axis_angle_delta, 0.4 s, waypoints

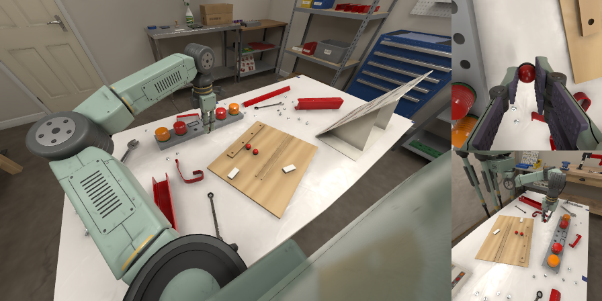R 690 -209 116, -1 0 -100, -100 -6 1, 20. Base. Head -29 48. Camera 225 -38 506, 59 -32 -74, -48 -88 0

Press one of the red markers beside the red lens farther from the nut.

position: 9.0 1.9 -0.7; rotation: -0.19 -0.98 -0.05 0.5; gripper: 0.0
head: 0.1 0.0
